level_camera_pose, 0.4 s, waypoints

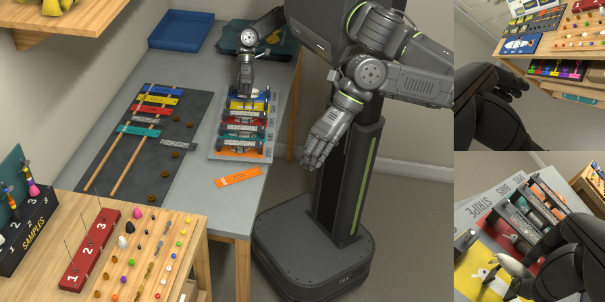R 57 1074 1490, 0 100 -7, -7 -6 -100, 6, tips 13 25 105, 14 49 105, 5 38 53, -8 34 47, -18 35 43. L 193 757 830, 0 100 0, 77 0 64, 81, tips 13 10 103, 18 -89 104, 3 -90 105, -11 -90 102, -24 -88 86. Base. Camera 1963, -1 67 74, 100 2 0
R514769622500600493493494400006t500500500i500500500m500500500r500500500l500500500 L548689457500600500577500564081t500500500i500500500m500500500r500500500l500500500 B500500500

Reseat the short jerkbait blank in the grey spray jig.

R514769623501600500493500400000t501512496i502489496r499501499
